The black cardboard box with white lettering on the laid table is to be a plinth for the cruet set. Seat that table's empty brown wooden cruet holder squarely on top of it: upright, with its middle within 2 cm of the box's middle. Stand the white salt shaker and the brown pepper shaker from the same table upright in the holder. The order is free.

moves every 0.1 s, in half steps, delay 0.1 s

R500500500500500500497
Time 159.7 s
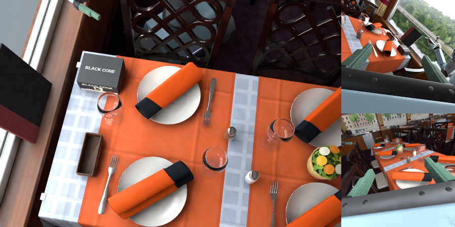C569 R450750437584507446446494416110e417774534 L603748464422507438440464571110e617776560

R499502489498504501500
R495506472497510505494
R493512448493516511500
R490518429488522515494
R488520420485528517500
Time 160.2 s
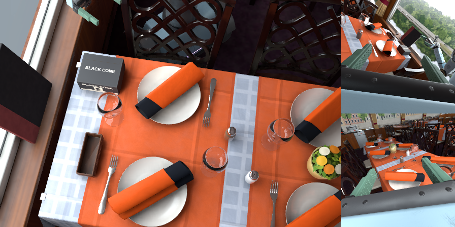C569 R448752426577509437438485423095e416776529 L603748464422507438440464571110e617776560

R485520415487530519493
R483520415487532519500
R480522414485532519493
R478526413485532519500
R476528413487532519493
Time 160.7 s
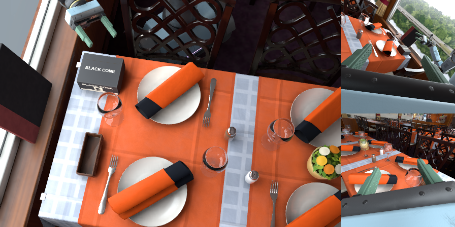C569 R443758404554511417424464446081e416779519 L603748464422507438440464571110e617776560

R474530412498530514500
R474536412517524507494
R473540416529520500500
R472542420534518497494
R471542424536518495500
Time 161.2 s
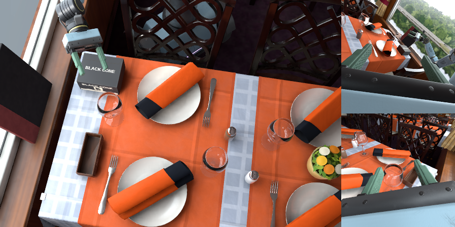C569 R436768381536526410416467457062e414778500 L603748464422507438440464571110e617776560

R470544426536516495493
R468546427537516493500
R465546429537516493494
R467546431536516495500
R467546431536516495495
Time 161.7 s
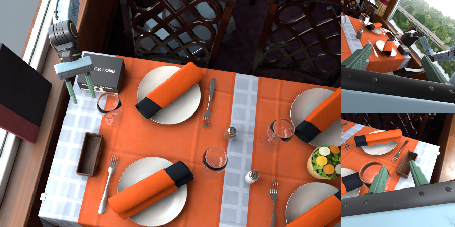C569 R429778363527550418409485461049e413773482 L603748464422507438440464571110e617776560

R469542438535516495500
R471536445530514496500
R476528456524512496500
R483520471518508496500
R490512485511504499500
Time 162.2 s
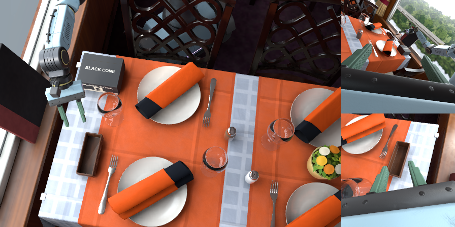C569 R422789348521571432405500470044e416759459 L603748464422507438440464571110e617776560

R495504495504502501497
R500500500502502501497
R500500500
hold
hold
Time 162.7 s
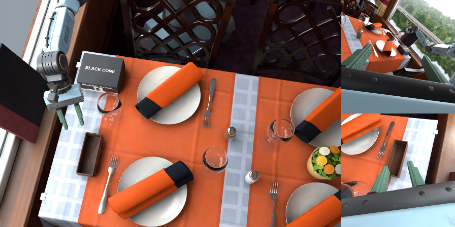C569 R421789347520572434404500471041e417758457 L603748464422507438440464571110e617776560

hold
R500506500 L500506500
R500520500e496514501 L500520500e500518500
R500538500e496532501 L500536500e500536500
R500548500e498544501 L500546500e500546500
R500544500e500544500 L500544500e500544500
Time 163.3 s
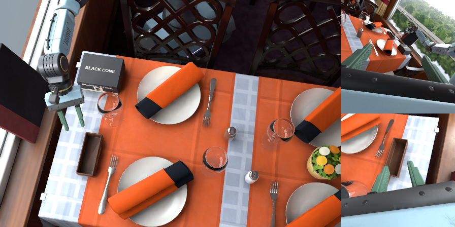C569 R421795347520572434404500471041e417764458 L603754464422507438440464571110e617782560

R500536500e498542499 L500538500e501540498
R500524500e498528499 L500524500e502528499
R500508500
hold
hold
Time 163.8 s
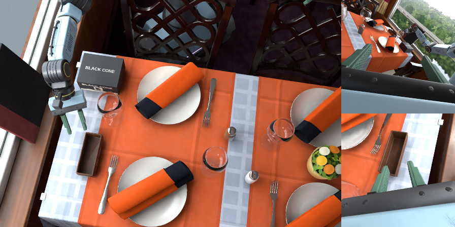C569 R421801347520572434404500471041e416770458 L603760464422507438440464571110e617788560

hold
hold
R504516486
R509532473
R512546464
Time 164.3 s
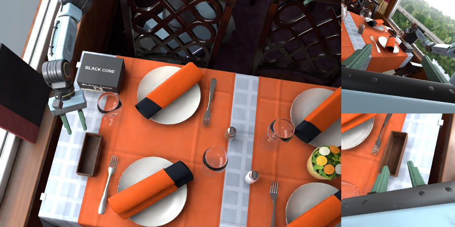C569 R422803346520572434404500471041e417770457 L603760464422507438440464571110e617788560

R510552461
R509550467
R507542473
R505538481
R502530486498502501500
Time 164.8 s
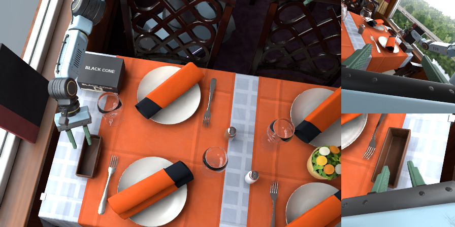C569 R424815337521572434404501470041e429769446 L603760464422507438440464571110e617788560

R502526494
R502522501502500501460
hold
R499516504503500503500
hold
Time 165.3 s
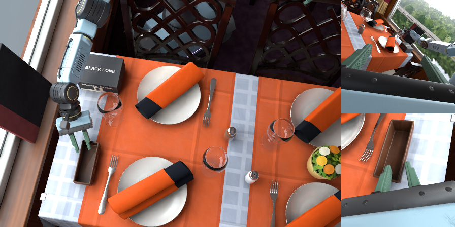C569 R425818335521571433404501471023e433767443 L603760464422507438440464571110e617788560

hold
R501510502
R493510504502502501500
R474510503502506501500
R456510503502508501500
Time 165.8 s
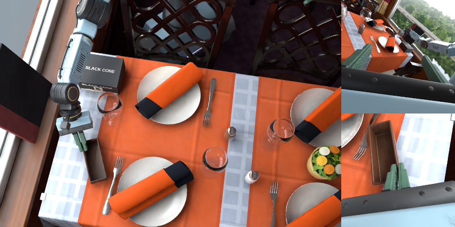C569 R424818335520571433404500472005e433767443 L603760464422507438440464571110e617788560

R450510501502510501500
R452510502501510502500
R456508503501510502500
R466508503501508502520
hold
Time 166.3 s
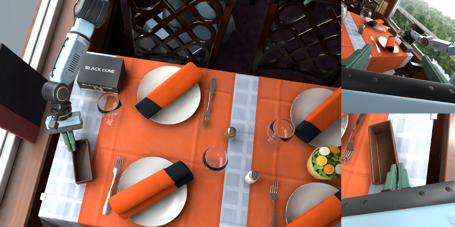C569 R414818335515571431402501480005e433761440 L603760464422507438440464571110e617788560

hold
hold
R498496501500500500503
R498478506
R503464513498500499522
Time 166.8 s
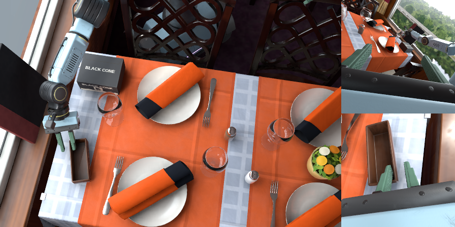C569 R412819335513572432402500481027e433761440 L603760464422507438440464571110e617788560

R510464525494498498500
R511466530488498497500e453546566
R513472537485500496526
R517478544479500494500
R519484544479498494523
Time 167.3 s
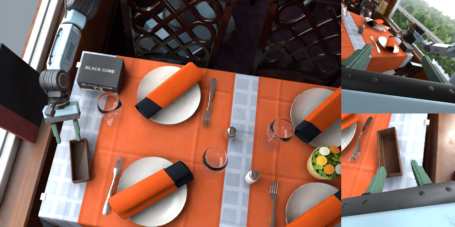C569 R414809343514565425402500482070e419775460 L603760464422507438440464571110e617788560

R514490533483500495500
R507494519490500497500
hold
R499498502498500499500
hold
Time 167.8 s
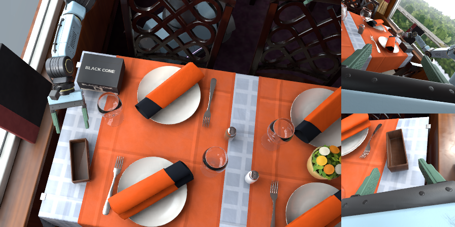C569 R416807349515556419402500481086e417781468 L603760464422507438440464571110e617788560

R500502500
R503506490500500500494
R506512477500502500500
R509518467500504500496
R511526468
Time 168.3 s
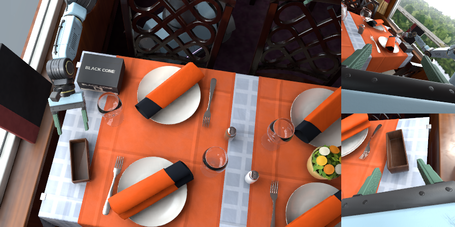C569 R417809346515556418402500483076e420780464 L603760464422507438440464571110e617788560

R507530473500502500500
R503534480
R502534486
R503532490
R502522494
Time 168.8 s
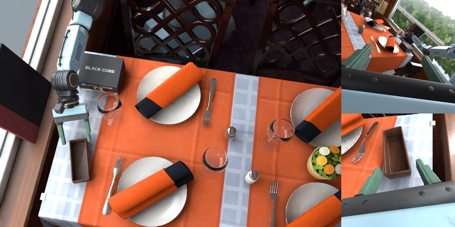C569 R418816341514556418401500484076e425780459 L603760464422507438440464571110e617788560

R501510498
hold
hold
R500500500500500500468
hold
hold
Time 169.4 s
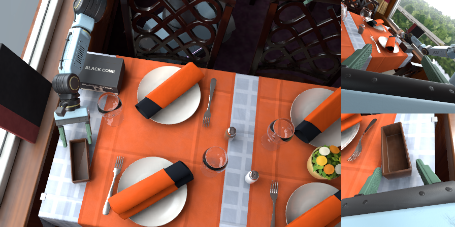C569 R419819340514556418401500484068e427780457 L603760464422507438440464571110e617788560

hold
hold
hold
R499490504
R499470510
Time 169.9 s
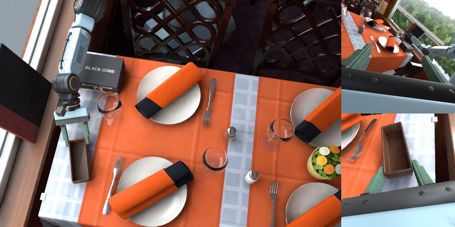C569 R419819340514556418401500484060e426780458 L603760464422507438440464571110e617788560

R498446514
R497430518
R499432518
R498446514e497506512
R498468508e512512503
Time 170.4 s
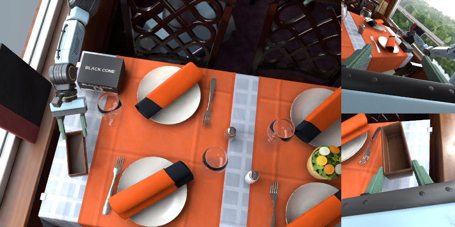C569 R418805344513556418401500484060e421780463 L603760464422507438440464571110e617788560

R499486502
hold
hold
R509484498500496506500e506500493
R516466496505492514500e509494484
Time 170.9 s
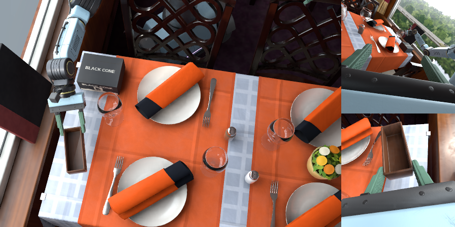C569 R418802345514557419401500483060e422781462 L603760464422507438440464571110e617788560

R524448494509488521500e500478475
R531436494510484525500e487460470
R537432493511482528500
R543434495513480528500
R548438498513480530500
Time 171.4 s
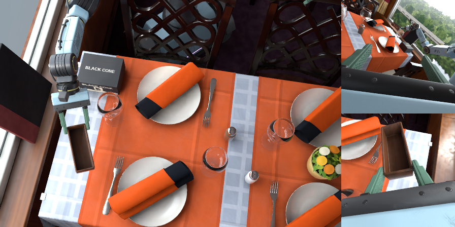C569 R426787343511567426407481469060e420770454 L603760464422507438440464571110e617788560

R552440499513480530500
R556446500513480530500
R560452501513480530500
R565458505513480530500
R569460506513482530500
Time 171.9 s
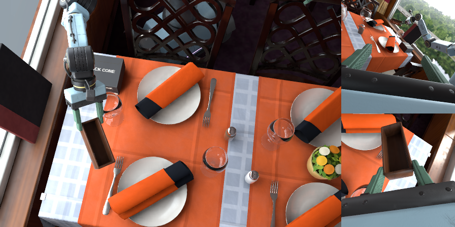C569 R439773343503577436421463451060e422759446 L603760464422507438440464571110e617788560

R573466507513482530500
R580470509513480528500
R584474510513480528500
R584476510513480530500
R586476511513480530500e571474465
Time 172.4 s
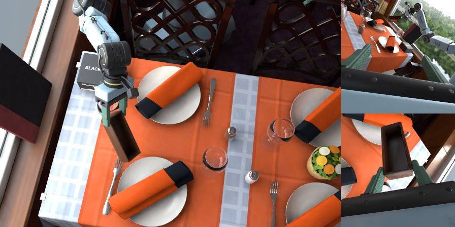C569 R459765345491584446444451433060e436753435 L603760464422507438440464571110e617788560

R586478513513480530500e568468469
R582478512513480530500e573472474
R580478509509480529500e572476480
R573478507500476529500
R563480504495474528500
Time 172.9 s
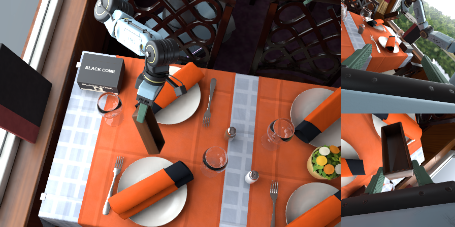C569 R484758348475584453476447419060e458745427 L603760464422507438440464571110e617788560

R557482503491474527500
R558482501489474524500
R558482501487472524500
R555482502487472525500
R555482502487472525500
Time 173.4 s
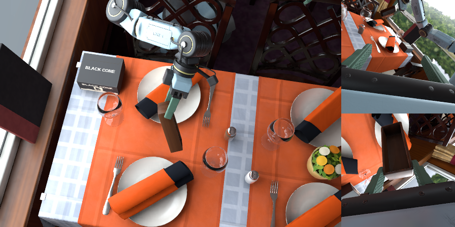C569 R499753349469572438510438422060e465745426 L603760464422507438440464571110e617788560

R556482500487474525500
R558482501489474526500
R560482501489474526500e521490499
R558482499487472524500
R559484497487472524500
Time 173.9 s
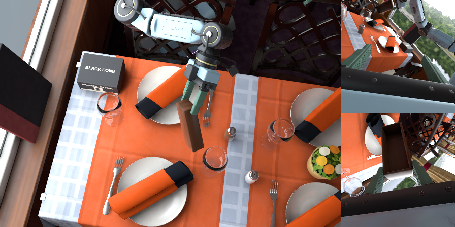C569 R515748349470557423544437436060e471743426 L603760464422507438440464571110e617788560

R557486495487474525500
R556488492489474526500
R555490490489472526500
R554492485487472525500
R554494485487472525500
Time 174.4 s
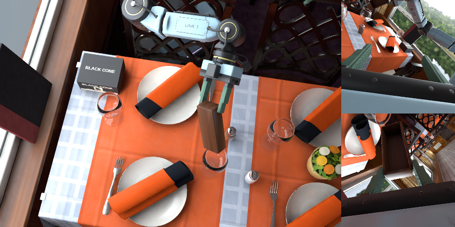C569 R530745347480542411572445457060e477743426 L603760464422507438440464571110e617788560

R552496483487472525500
R553498481487474524500
R551500479487474525500
R550502476489472526500
R548502474489472526500
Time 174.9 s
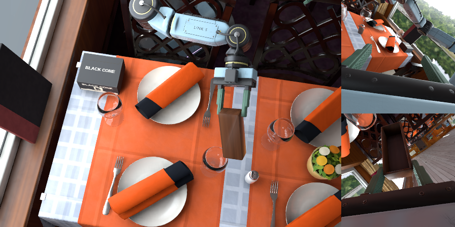C569 R543745342493529405589459480060e481742427 L603760464422507438440464571110e617788560

R545504471487474524500
R546508467487472525500
R545510464487472525500
R543510464487474524500
R542510468490476522500
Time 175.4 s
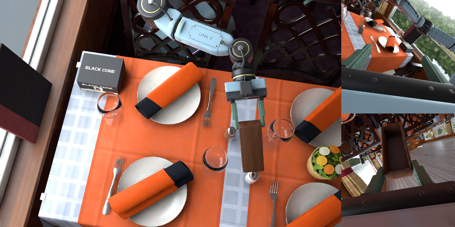C569 R557747332514518403598484511060e489742429 L603760464422507438440464571110e617788560

R537510471490478520500
R527508478492484514500
R517504484495490511500
hold
hold
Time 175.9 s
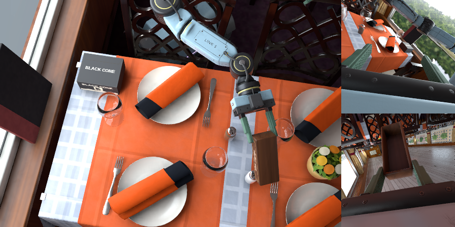C569 R564749326526515405597499526060e496740431 L603760464422507438440464571110e617788560

hold
hold
R500500500
R500502500 L500498500
R500508500e498506499 Le503506497
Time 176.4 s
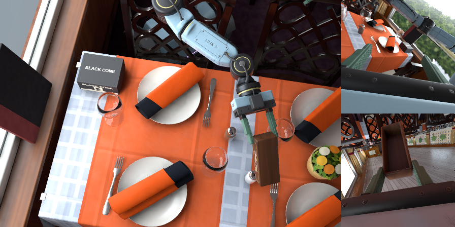C569 R564749326526515405597500526060e496740431 L603760464422507438440464571110e617788560

R500516500e496514499 Le505512495
R500522500e498522499 Le508516494
R500526500e498528499 L500496500e508518492
R500532500e498534499 Le511522490
R500536500e498538499 Le511524490
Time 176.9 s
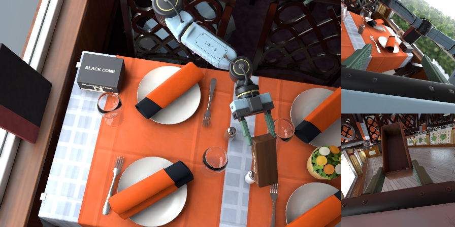C569 R564754326526515405596500526060e496744431 L603760464422507438440464571110e619791559

R500536500e500540500 Le511522490
R500538500e500540500 Le511522490
R500540500e500540500 Le511522489
R502540501e500540500 Le511524489
R502538501e498540499 Le511522489
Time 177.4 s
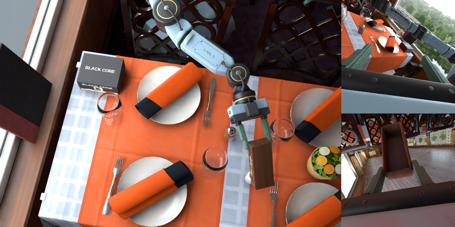C569 R564766326526515405597500526060e496757431 L603760464422507438440464571110e623799555

R500534500e498538499 L499500502e511520490
R500530500e498534499 Le509518490
R500524500e498526499 Le506514491
R500518500e500518500 L500502500
R500512500e499514502
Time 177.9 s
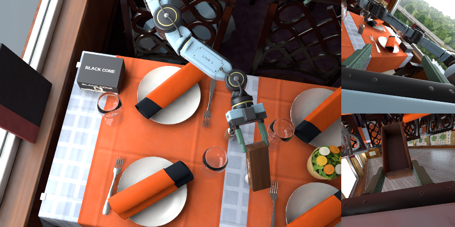C569 R565774326526515405596500526060e497765431 L603760464422507438439464571110e625803553

hold
R500502500
hold
hold
R505518505
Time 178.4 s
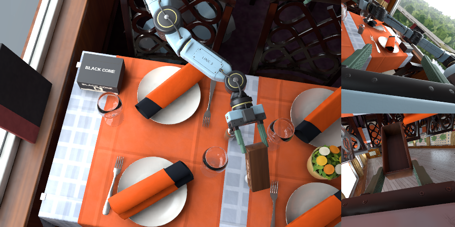C569 R565775326526515405597500526060e497766431 L603760464422507438439464571110e625803553

R508536510
R508548510498498499500
R503548505
R499544502
R500536500
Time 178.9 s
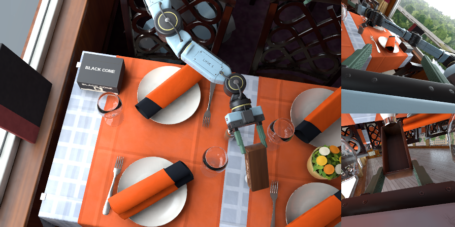C569 R566785328527515405596500527060e497771432 L603760464422507438439464571110e625803553

R500520500
hold
hold
hold
hold
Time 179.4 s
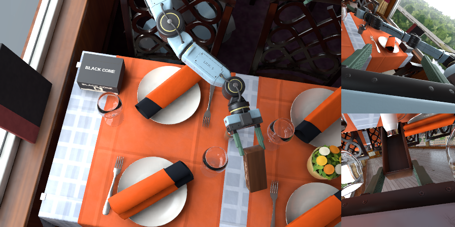C569 R566789328527515405596500527060e499773433 L603760464422507438439464571110e625803553

R497510503
R496520507
R493518512
R491508518
R487502524
R484500529500500500500
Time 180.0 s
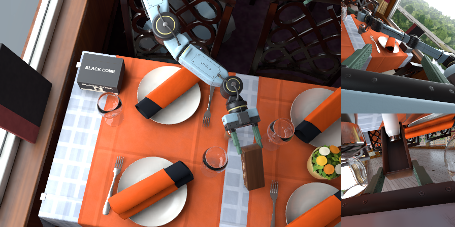C569 R564792330527514405596500527060e494776432 L603760464422507438439464571110e625804553

R481500532e448502486
R481498534
R481500534
R481500534
R481500534
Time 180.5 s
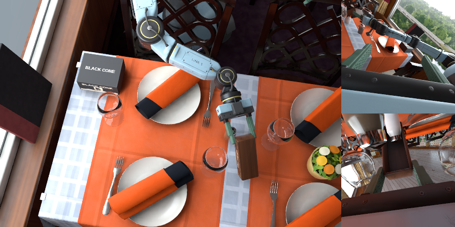C569 R559793340527515405596500527060e478778428 L603760464422507438440464571110e625804553

R481500534
R481500534500500500500
R481500532
R483498531
R487498525
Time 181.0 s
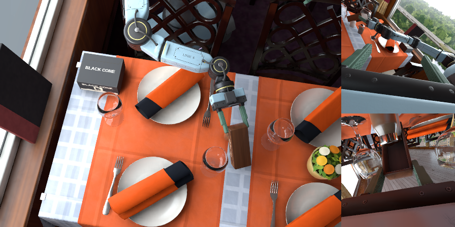C569 R554793349527515405596500527060e469779428 L603760464422507438440464571110e625804553

R495494511e490492497
R501486496
R502474492
R503466497
R500468500
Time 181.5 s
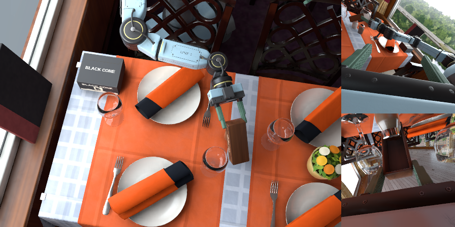C569 R553789350526515405596500527060e468777427 L603760464422507438439464571110e625804553

R500474500
R500486500
hold
hold
R500498500
R500494500e500492500 L500494500e500494500
